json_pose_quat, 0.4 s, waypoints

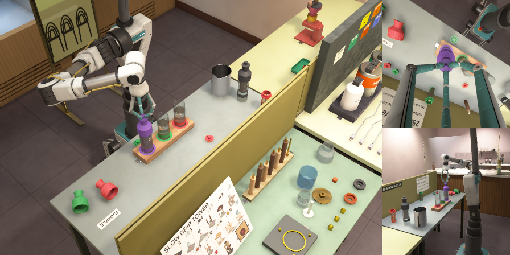R 425 -292 261, 1 1 -100, 1 100 1, 12, tips 0 -13 198, 11 5 198, -10 5 198. Base. Camera 1445 -1083 1546, -46 50 -73, 74 67 -1
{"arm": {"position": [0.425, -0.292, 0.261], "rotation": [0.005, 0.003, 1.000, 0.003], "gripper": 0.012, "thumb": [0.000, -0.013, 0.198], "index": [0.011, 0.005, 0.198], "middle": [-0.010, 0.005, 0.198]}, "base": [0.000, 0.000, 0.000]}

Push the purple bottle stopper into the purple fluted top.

{"arm": {"position": [0.426, -0.293, 0.263], "rotation": [0.000, 0.003, 1.000, 0.003], "gripper": 0.000, "thumb": [0.000, -0.014, 0.198], "middle": [-0.011, 0.006, 0.198]}}
